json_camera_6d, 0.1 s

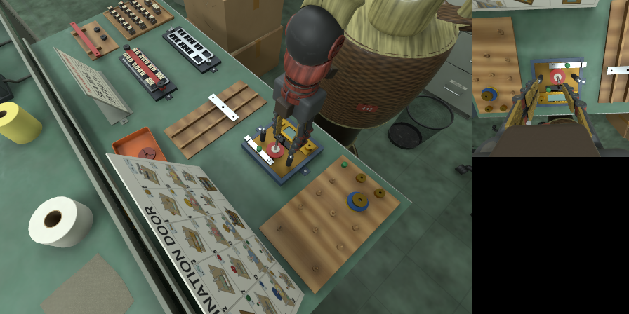R 128 -50 597, 5 46 88, -64 -67 38, 54. Base. Camera 635, -4 -47 -88
{"arm": {"position": [0.128, -0.050, 0.597], "rotation": [-0.771, 0.580, -0.264, -0.636, -0.669, 0.385], "gripper": 0.054}, "base": [0.000, 0.000, 0.000]}

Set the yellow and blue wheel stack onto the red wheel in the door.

{"arm": {"position": [0.168, -0.024, 0.580], "rotation": [-0.770, 0.583, -0.261, -0.636, -0.668, 0.385], "gripper": 0.062}, "base": [0.000, 0.000, 0.000]}
